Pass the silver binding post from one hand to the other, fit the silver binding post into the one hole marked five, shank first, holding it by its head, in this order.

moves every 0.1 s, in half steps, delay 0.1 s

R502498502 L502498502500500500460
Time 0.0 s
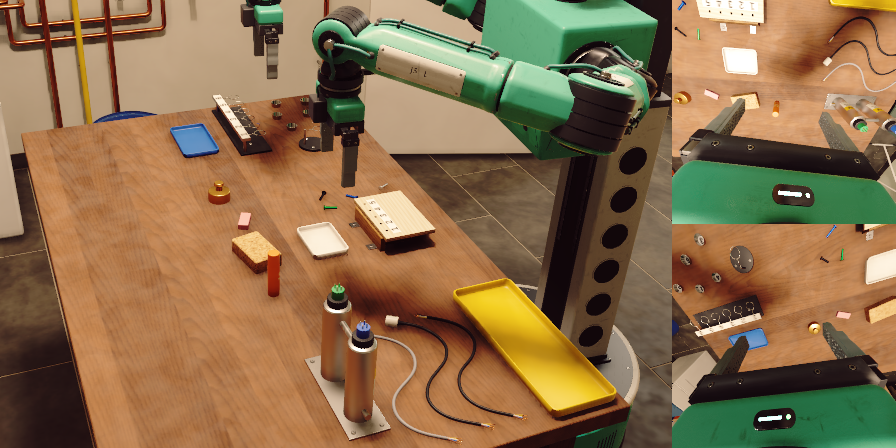C532 R473665661500600500528500404110e504624749 L508665560500600500528500404110e595623528

L504502511500498500460
L509508524500496500460
L516518548500492500460
L525530575500486500460
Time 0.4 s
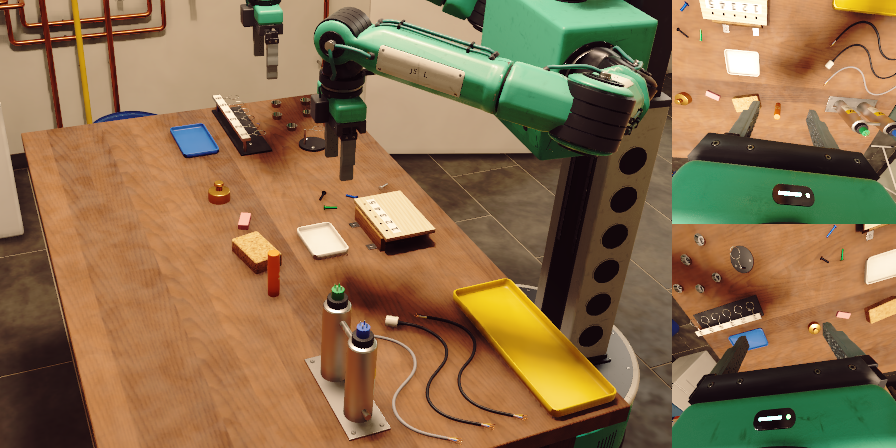C532 R473665661500600500528500404110e504624749 L509666563500600500530500405060e595624528

L530538592500482500475
L532542599500482500500e479494512
L532542599500482500500
L532542601500480500500
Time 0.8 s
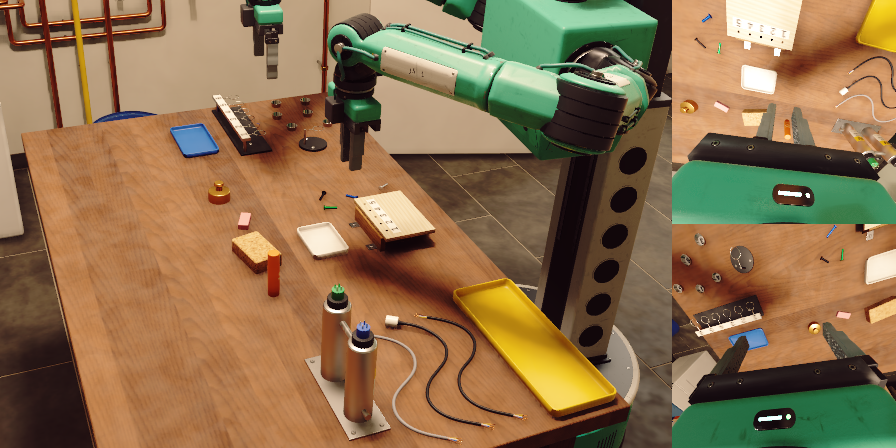C532 R473665661500600500528500404110e504624749 L515675582500600500542500409024e593624529

L532544601502480500500
L532544601502480500500
L534542599500482500500e450494532
L534542599500482500500e447490538
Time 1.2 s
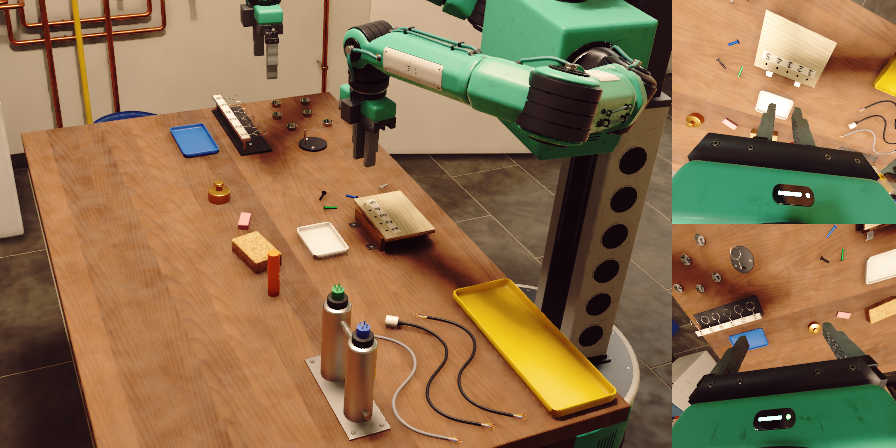C532 R473665661500600500528500404110e504624749 L522685603500600500555500416024e585623533

L532542599502482500500e444492543
L532544599502480500500e439498548
L532542599500480500500
L532542599500482500500
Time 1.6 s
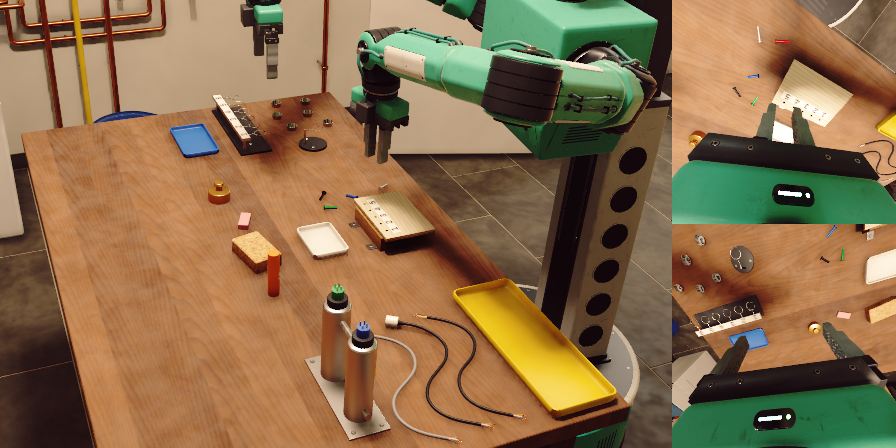C532 R473665661500600500528500404110e504624749 L528694624500600499566500425024e573621542

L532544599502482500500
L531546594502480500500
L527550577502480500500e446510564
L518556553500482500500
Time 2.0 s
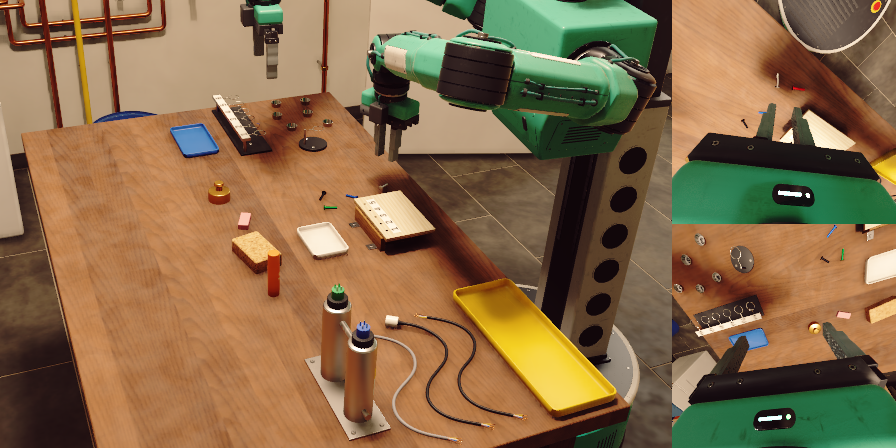C532 R473665661500600500528500404110e504624749 L535705644500600499576500435024e559622557

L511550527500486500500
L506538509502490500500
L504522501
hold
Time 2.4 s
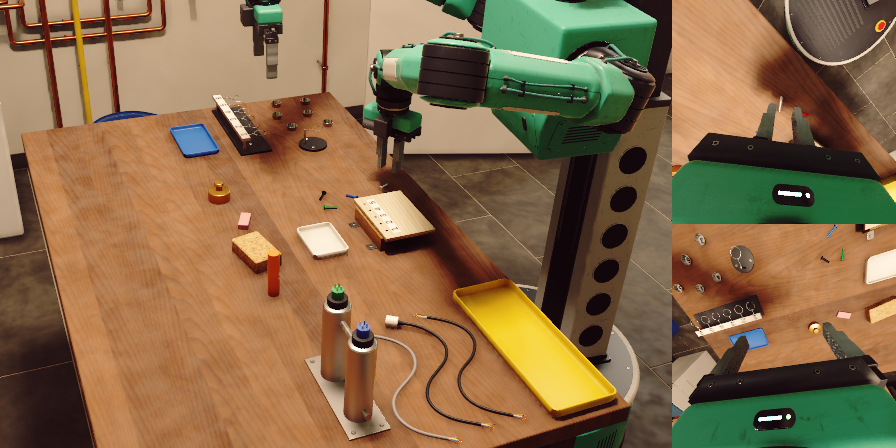C532 R473665661500600500528499404110e504624749 L537714649500600500582500442024e552626564

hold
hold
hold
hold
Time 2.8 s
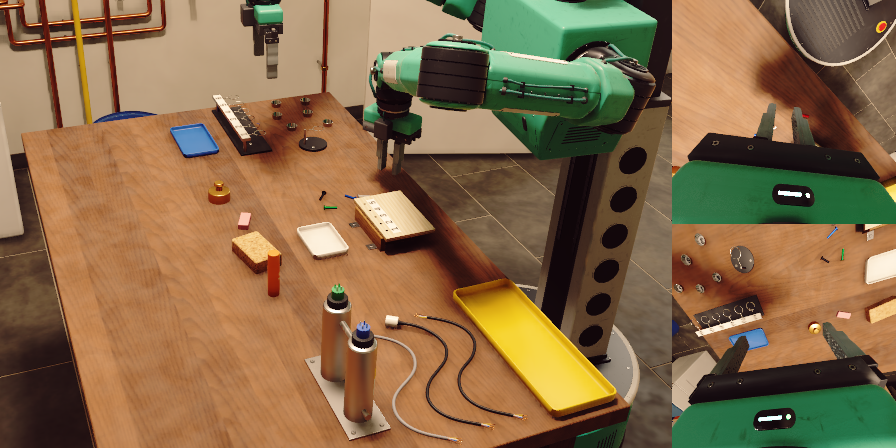C532 R473665661500600499528499404110e504624749 L537715650500600500582500442024e552626564

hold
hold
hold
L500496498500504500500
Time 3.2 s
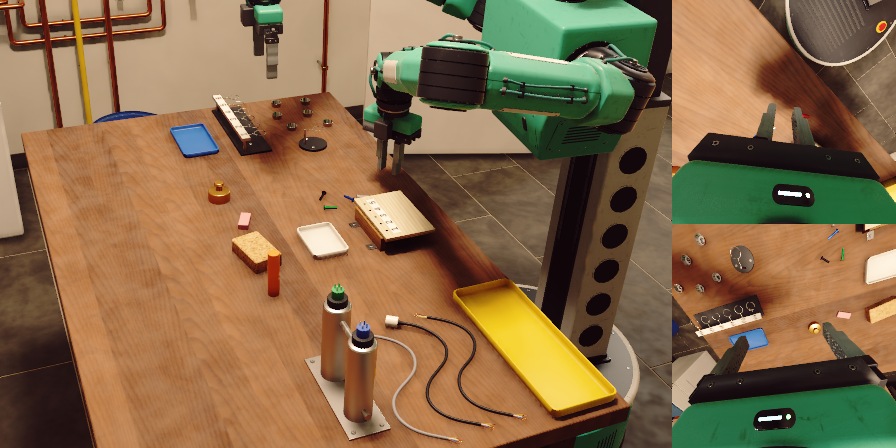C532 R473665661500600500528499404110e504624749 L537715650500600500582500442024e552626564

L497498493500510500500
L492498488500520500500
L487500483500528500500
L484498480500534500500
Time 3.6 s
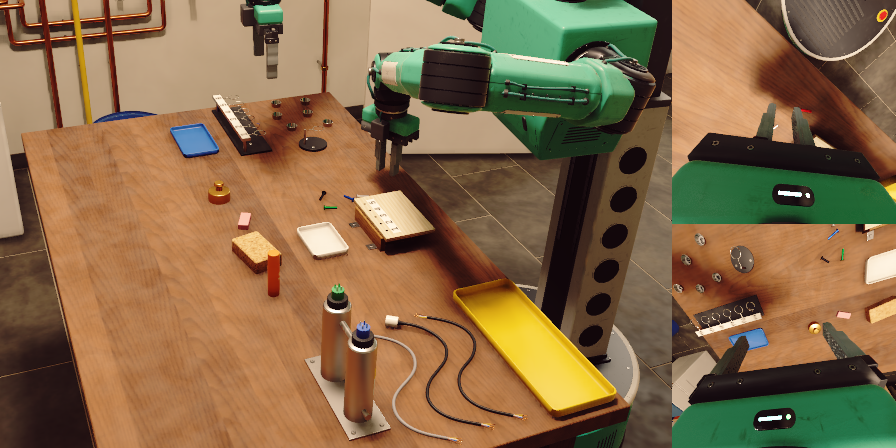C532 R473665661500600500528499404110e504624749 L535715647500600500573500432024e553627562

L484498480500536500500
L486498481500536500500
L486500481500536500500
L484500480500536500500e506506489
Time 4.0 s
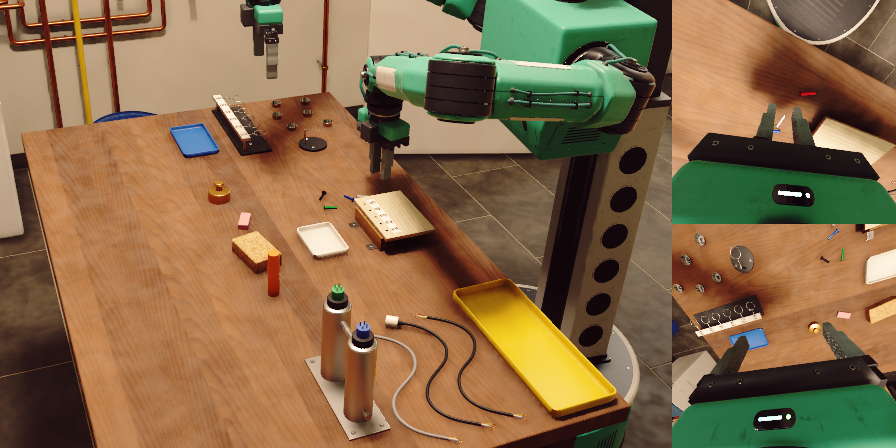C532 R473665661500600500528499404110e504624749 L531715644500600500555500417024e554629559

L484500480500536500500e506504491
L486498481500534502500
L487498483500532502500
L489498485500524500500
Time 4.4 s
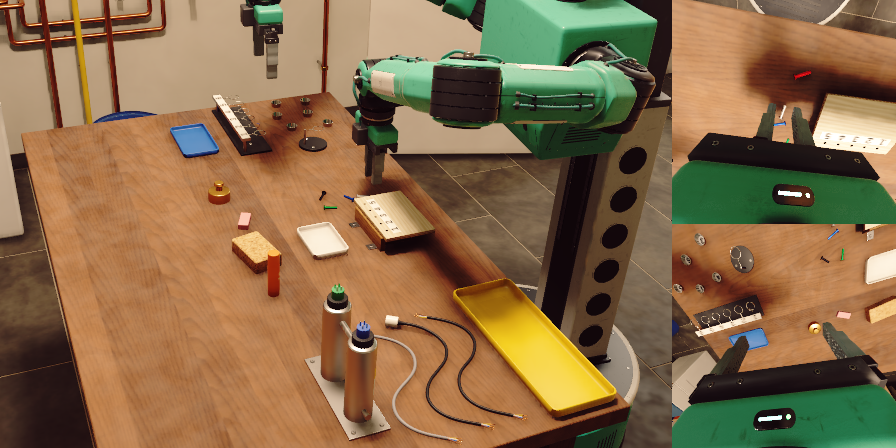C532 R473665661500600500528500404110e504624749 L528715639500600500532500405024e556630556

L494498491500514500500
L498498498500506500500
hold
L502500500
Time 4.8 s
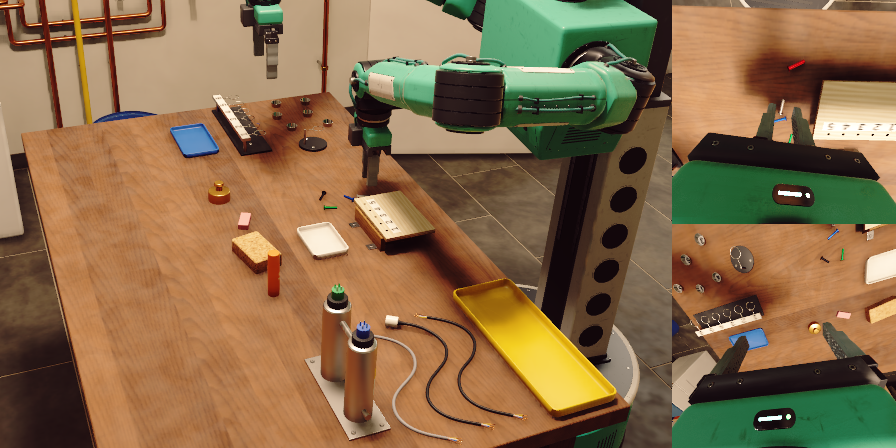C532 R473665661500600500528500404110e504624749 L526715638500600500523500403024e557631555

hold
hold
hold
L502504500500502500492
L502512500
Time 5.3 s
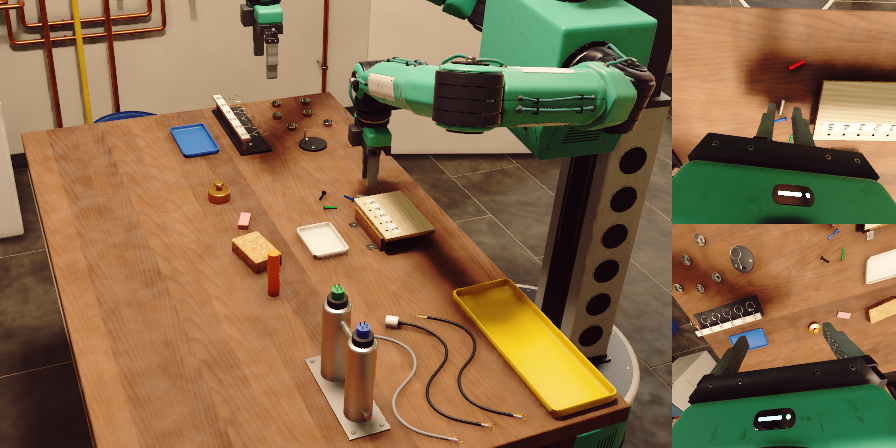C532 R473665661500600500528500404110e504624749 L526715638500600500523500403023e557631555

L502524502500502500500
L502532502500502502500
L502532502
L502526500500502500500
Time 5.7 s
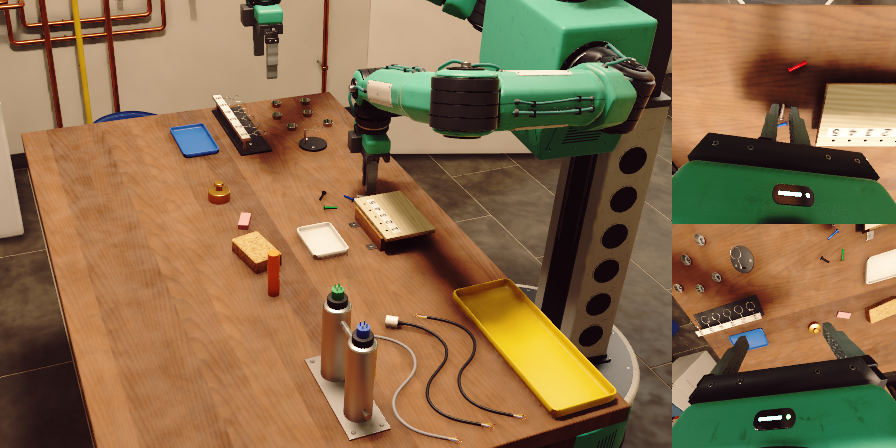C532 R473665661500600500528500404110e504624749 L526720638500600500521500402016e556634555

L502518500
L502510500
hold
hold
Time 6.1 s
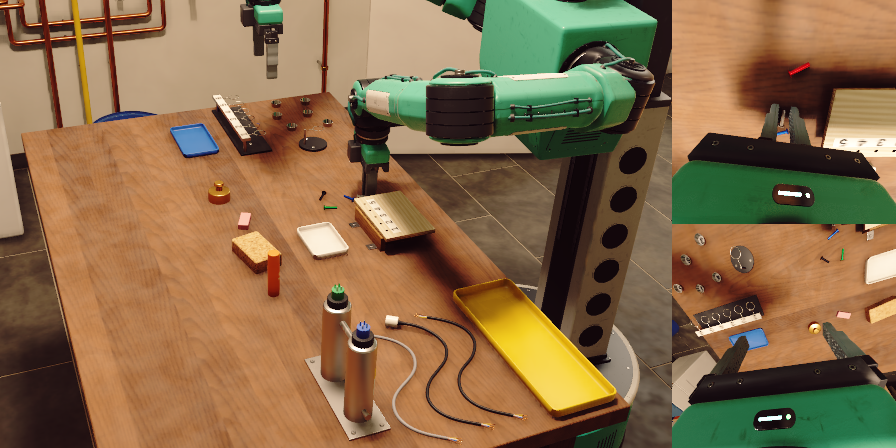C532 R473665661500600500528500404110e504624749 L526724638500600500520500402016e554637556

L502498500500500500484
hold
hold
hold
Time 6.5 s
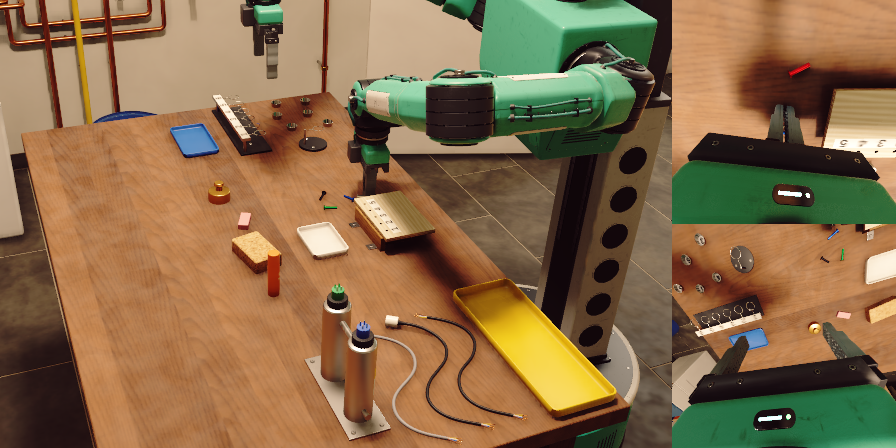C532 R473665661500600500528500404110e504624749 L526724638500600500520500402004e554637556

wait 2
R513502488502502498460 L500492498497498505500e499488506
R524508472505504495460 L500486498494496509500e498480510
R541516451508506489460 L498474498491490514500e500468510
R553522431511510486460 L496466497489486522500
